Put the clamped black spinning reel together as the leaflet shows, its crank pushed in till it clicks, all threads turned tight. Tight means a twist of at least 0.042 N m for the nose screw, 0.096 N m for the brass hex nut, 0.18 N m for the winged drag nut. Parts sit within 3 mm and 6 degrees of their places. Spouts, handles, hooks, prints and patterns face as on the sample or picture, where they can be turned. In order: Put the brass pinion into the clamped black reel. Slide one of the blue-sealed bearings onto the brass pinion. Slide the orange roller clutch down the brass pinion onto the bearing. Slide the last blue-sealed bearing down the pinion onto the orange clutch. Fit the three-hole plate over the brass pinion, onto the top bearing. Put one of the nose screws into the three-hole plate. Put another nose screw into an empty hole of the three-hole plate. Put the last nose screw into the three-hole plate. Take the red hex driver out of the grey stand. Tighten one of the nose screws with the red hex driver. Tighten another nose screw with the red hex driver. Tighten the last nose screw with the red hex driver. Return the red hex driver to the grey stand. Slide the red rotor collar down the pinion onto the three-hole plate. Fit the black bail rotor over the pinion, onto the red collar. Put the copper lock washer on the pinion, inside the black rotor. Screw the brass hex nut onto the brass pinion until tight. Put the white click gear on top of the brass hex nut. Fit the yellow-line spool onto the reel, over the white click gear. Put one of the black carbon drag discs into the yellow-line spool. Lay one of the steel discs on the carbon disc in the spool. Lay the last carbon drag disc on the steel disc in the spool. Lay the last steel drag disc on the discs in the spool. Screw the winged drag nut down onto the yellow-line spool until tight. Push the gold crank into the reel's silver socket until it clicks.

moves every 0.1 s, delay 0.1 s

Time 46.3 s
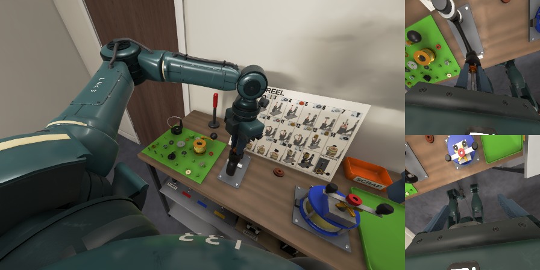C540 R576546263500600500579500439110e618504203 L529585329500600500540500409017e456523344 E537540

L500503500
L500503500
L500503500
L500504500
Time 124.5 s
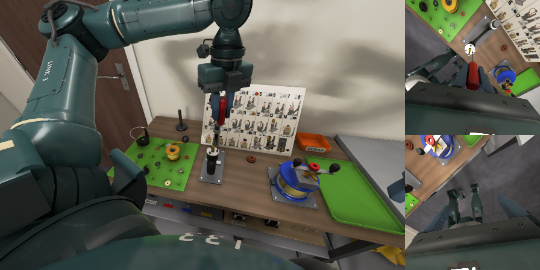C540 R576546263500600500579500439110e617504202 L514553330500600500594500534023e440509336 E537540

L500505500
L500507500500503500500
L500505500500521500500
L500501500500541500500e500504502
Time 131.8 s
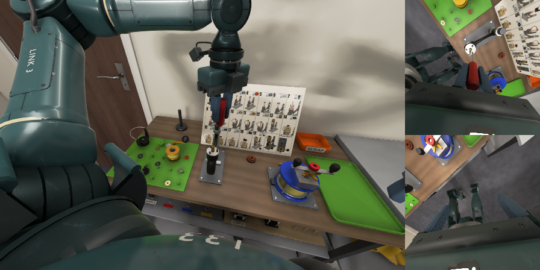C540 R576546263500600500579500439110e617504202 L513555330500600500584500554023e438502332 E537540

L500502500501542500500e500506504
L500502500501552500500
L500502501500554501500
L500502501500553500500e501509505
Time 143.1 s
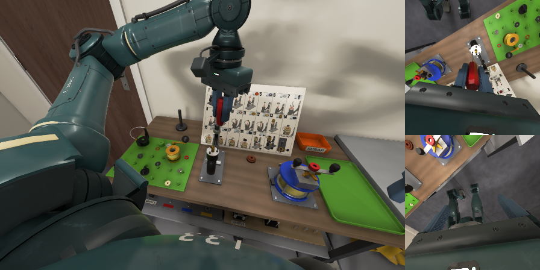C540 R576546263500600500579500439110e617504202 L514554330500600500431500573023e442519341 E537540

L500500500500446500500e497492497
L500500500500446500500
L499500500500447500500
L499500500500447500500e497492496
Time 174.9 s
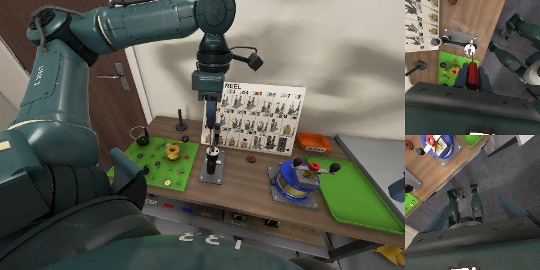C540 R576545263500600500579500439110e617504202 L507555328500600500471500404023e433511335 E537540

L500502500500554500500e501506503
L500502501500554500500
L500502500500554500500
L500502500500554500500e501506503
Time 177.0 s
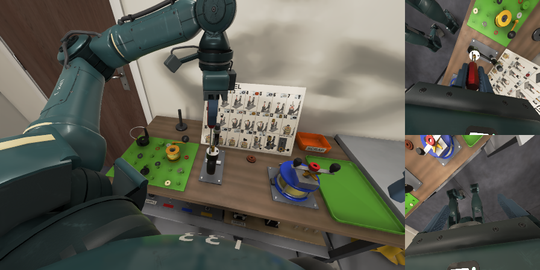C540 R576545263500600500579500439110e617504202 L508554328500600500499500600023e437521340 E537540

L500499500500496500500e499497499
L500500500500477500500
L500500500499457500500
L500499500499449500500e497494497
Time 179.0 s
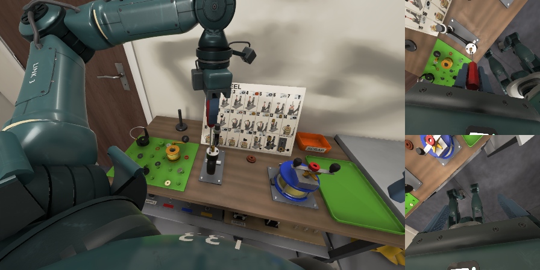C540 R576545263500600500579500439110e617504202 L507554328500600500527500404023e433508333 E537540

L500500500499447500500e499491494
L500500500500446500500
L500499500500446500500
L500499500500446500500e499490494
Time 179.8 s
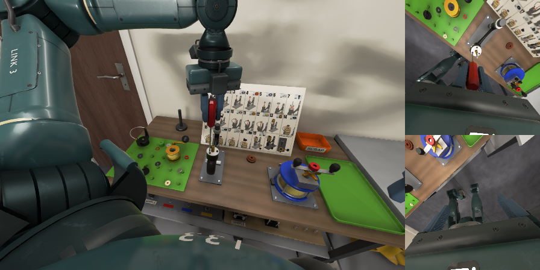C540 R576545263500600500579500439110e617504202 L507553328500600500594500533023e432501329 E537540

hold
hold
L500500500500500500500
hold
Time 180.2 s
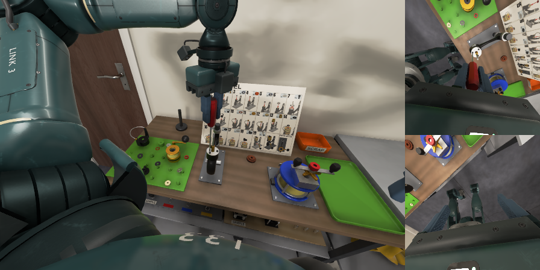C540 R576545263500600500579500439110e617504202 L507553328500600500582500558023e432500329 E537540

hold
L501501501
L501505501
L500507500500503500500
L499505500500522500500
L500503500500543500500
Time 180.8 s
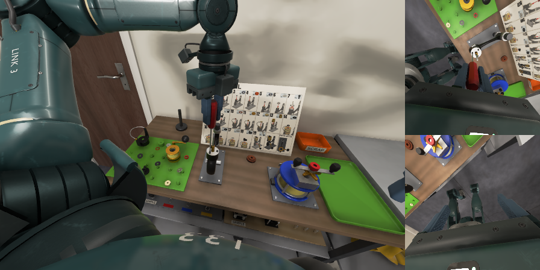C540 R576545263500600500579500439110e617504202 L507555328499600500583501556023e432501329 E537540

L500502500500552500500e500509506
L500502501500555500500
L500502501500555500500
L500502501500554500500e500509505
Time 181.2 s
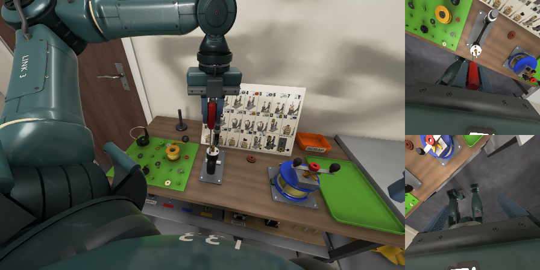C540 R576545263500600500579500439110e617504202 L508555328500600500599500487023e433505332 E537540

L499502500501554499500
L500502500501554499500
L500502501500554500500e501507504
L500502501500554500500
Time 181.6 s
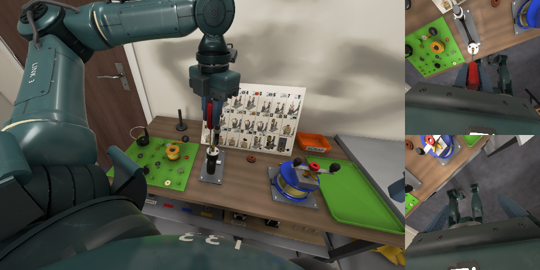C540 R576545263500600500579500439110e617504202 L507555328500600500559500419023e433509334 E537540

L500502501501555500500
L500502501501555500500e502507504
L500502501500554500500
L500502501500554500500
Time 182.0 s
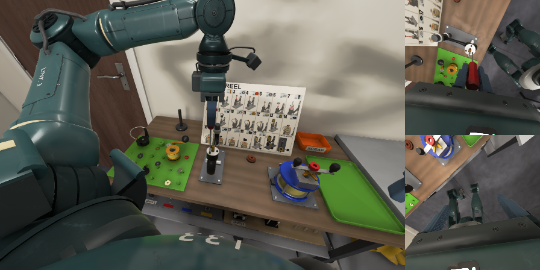C540 R576545263500600500579500439110e617504202 L507555328500600500481499402023e434512336 E537540

L500502500500555500500e501506503
L500502500501555500500
L500502500501554500500
L500502501500554500500e502506503
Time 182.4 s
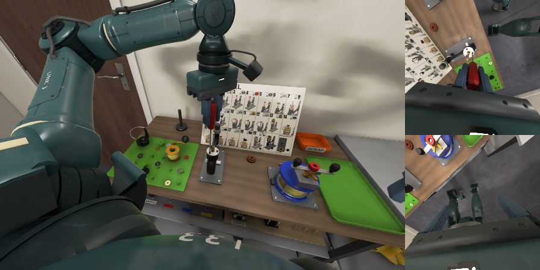C540 R576545263500600500579500439110e617504202 L508555328500600500415500447023e434515337 E537540

L500502501500554500500
L500502500500554500500
L500502500500555500500e502506502
L500502500500555500500
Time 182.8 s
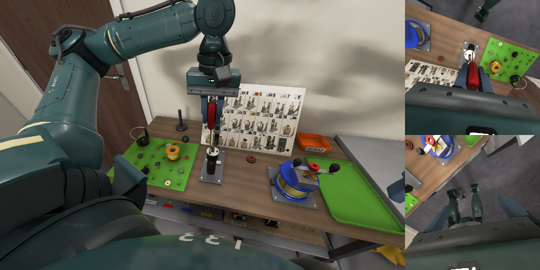C540 R576546263500600500579500439110e617504202 L508556328500600500403500525023e436519339 E537540

L500502500500554500500
L500502500500554500500e502506503
L500502500500555500500
L500501500500551500500
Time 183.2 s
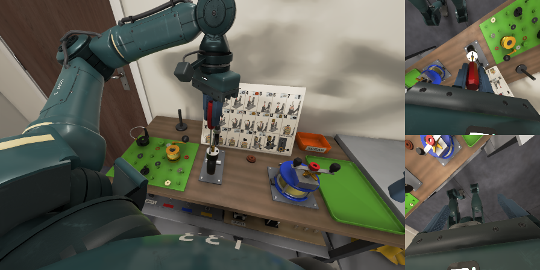C540 R576545263500600500579500439110e617504202 L508555328499600500452500588023e436521340 E537540

L500501500500532500500
hold
L500501500500502500500
hold
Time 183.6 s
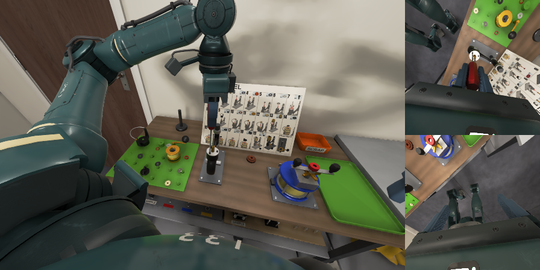C540 R576546263500600500579500439110e617504202 L508556328499600500499500600023e437523341 E537540

hold
L500499500
L500496500e499495498
L500494500
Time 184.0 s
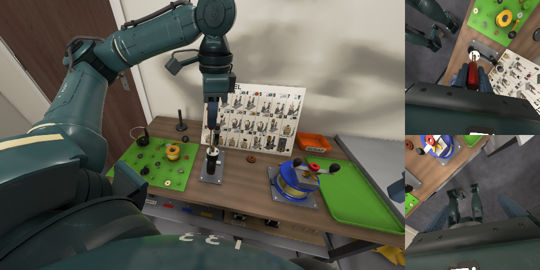C540 R576546263500600500579500439110e617504202 L508555328499600500499500600023e437523341 E537540

L500494500
hold
L500499500500496500500
L500500500500477500500
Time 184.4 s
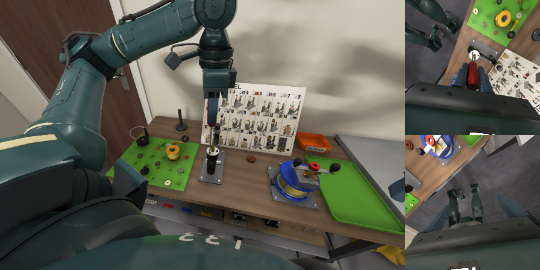C540 R576545263500600500579500439110e617504202 L508553328499600500499500600023e437521340 E537540

L500500500500457500500
R500500500 L500500500500449500500e497493497
L500500500500447500500
L500500500500446500500
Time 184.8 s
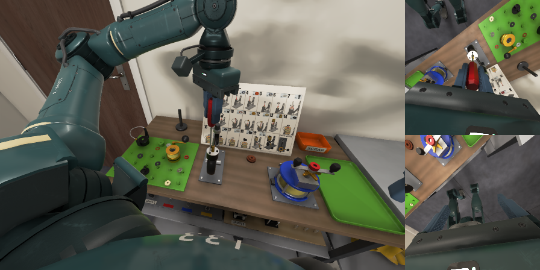C540 R576545263500600500579500439110e617504202 L508553328499600500440500580023e437519340 E537540

L500500500500446500500e497493497
L500500501500446500500
L499500500500446500500
L500500500500446500500e497492496
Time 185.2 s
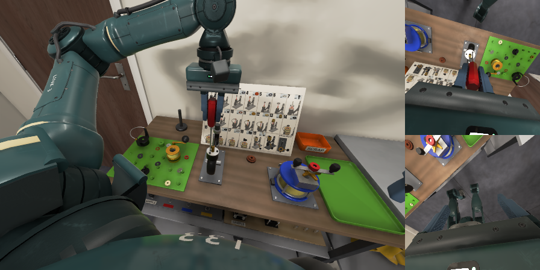C540 R576545263500600500579500439110e617504202 L508554328500600500401500510023e436517338 E537540

L500500500500447500500
L500499500500447500500
L500500500500446500500e498492496
L500500500500446500500
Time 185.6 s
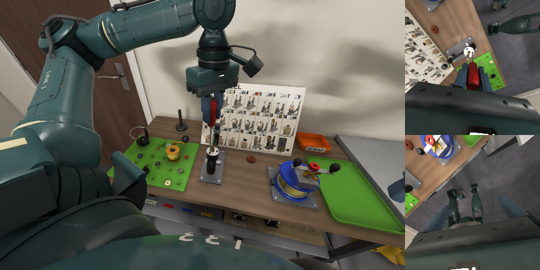C540 R576545263500600500579500439110e617504202 L508553328500600500425500434023e434514337 E537540

L500499500500447500500
L500500500499447500500e498493496
L499500500499446500500
L499500500500446500500
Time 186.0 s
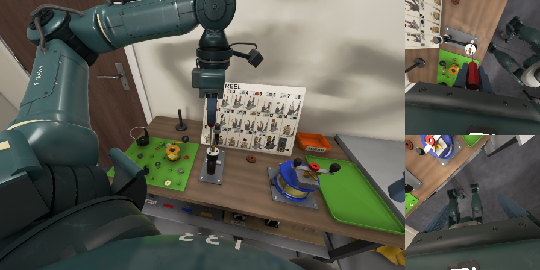C540 R576545263500600500579500439110e617504202 L507554328500600500496500400023e434511335 E537540

L500500500500447500500e498491495
L501500500500447500500
L500499499500446500500
L500500499500446500500e499491494
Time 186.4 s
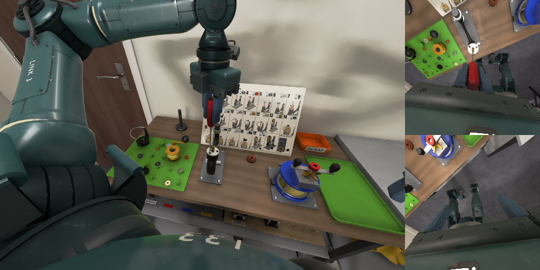C540 R576545263500600500579500439110e617504202 L507554328500600500570500429023e433507333 E537540

L500500500500446500500
L500499500500446500500
L500500500500446500500e499490494
L500500500500447499500
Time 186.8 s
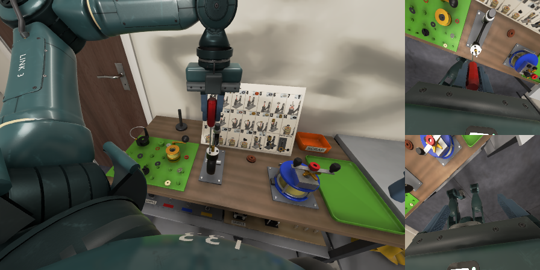C540 R576545263500600500579500439110e617504202 L507553328499600500600501503023e433504331 E537540

L500500500500451499500e499489492
L500500500500469500500
L500499500500489500500
hold
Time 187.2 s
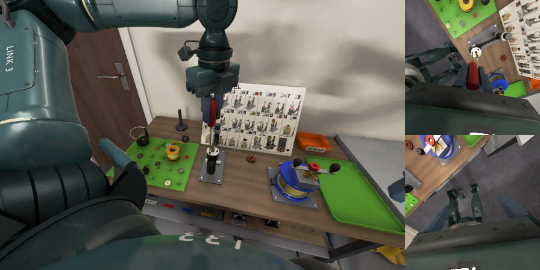C540 R576545263500600500579500439110e617504202 L507553328500600500582500558023e432499328 E537540

hold
L500501500
L500502500
L500505500
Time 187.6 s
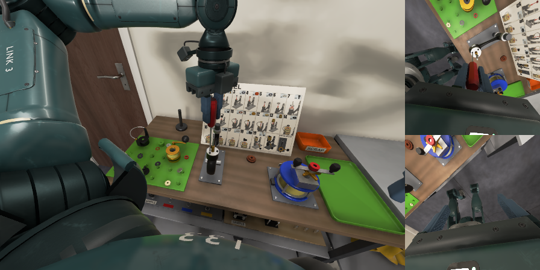C540 R576545263500600500579500439110e617504202 L507554328500600500582500558023e432500328 E537540

L500507500500503500500
L500505500500521500500
L500504500500540500500
L500504500500548500500
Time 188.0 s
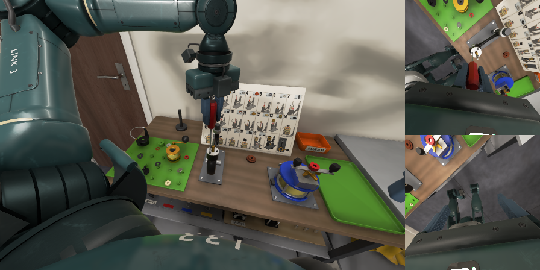C540 R576545263500600500579500439110e617504203 L507555328500600501592500539023e432501329 E537540

L500504500500549500500e500509505
L500504501500549501500e501507505
L500504501500549501500e501509506
L499504501500550500500e500509505
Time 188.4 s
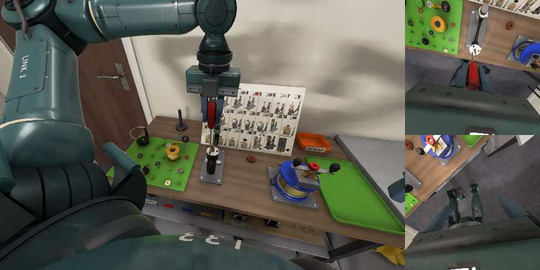C540 R576545263500600500579500439110e617504203 L508555328500600500594500467023e433505332 E537540

L499504501500550500500e500509505
L499504501500549500500e501509505
L500504501501549501500e501507504
L500504501501550501500e502507504
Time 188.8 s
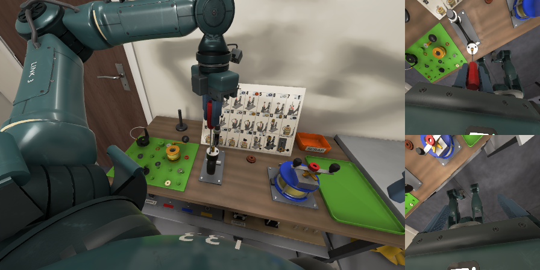C540 R576546263500600500579500439110e617504203 L507555328500600500547499412023e433508334 E537540

L500504501501550500500e501508504
L499504501501550500500e501508504
L500504501501550500500e501508504
L500504501501549500500e502508504
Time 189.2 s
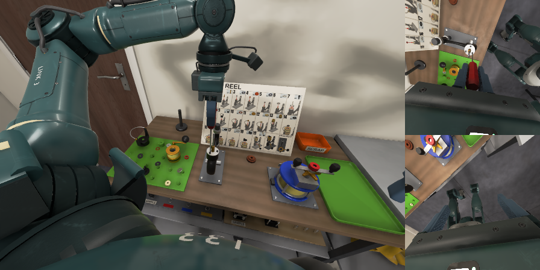C540 R576545263500600500579500439110e617504203 L508555328500600500473500404023e433511335 E537540

L500504501501548500500e502508504
L500504501500543500500e501507503
L500504502500538500500e501505502
L500504501501535500500
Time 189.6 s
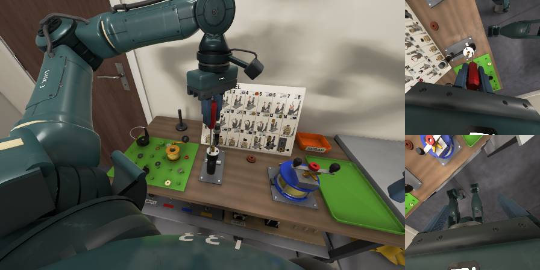C540 R576545263500600500579500439110e617504203 L508555328500600499419499441023e434514337 E537540

L500504501501535500500
L500504501501534500500
L500504501500534500500
L500504501500535500500e500505502
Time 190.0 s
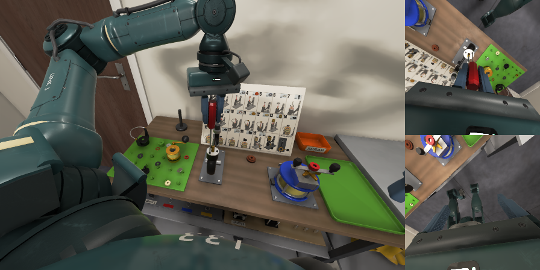C540 R576545263500600500579500439110e617504203 L508555328499600500401499489023e435516338 E537540

L500504501501534499500e499504501
L500504501501534499500e500504501
L501504501500535500500e500505502
L501504501500535500500e501505502
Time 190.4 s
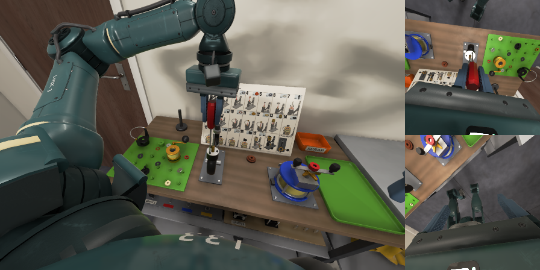C540 R576545263500600500579500439110e617504203 L508555328500600500408500539023e435517339 E537540

L501504501500535499500e500506502
L500504500500534499500e500506502
L500504500500534499500e500504501
L501504500500534499500
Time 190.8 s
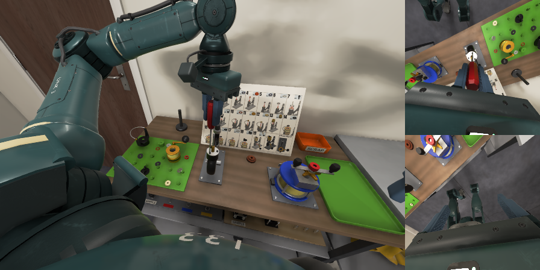C540 R576545263500600500579500439110e617504202 L508555328499600500440500580023e436519339 E537540

L501504500500535499500
L500503500500535500500
L500503500500532500500
L500503500500519500500
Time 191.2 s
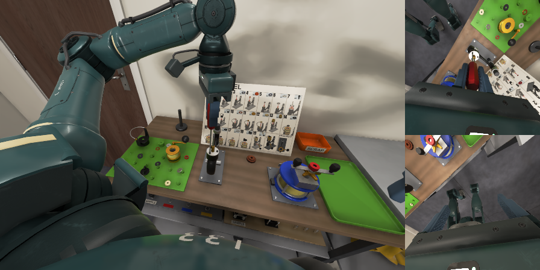C540 R576545263500600500579500439110e617504202 L508555328500600500487500599023e437521340 E537540

L500503501500507500500
hold
hold
L500500500
L500497500
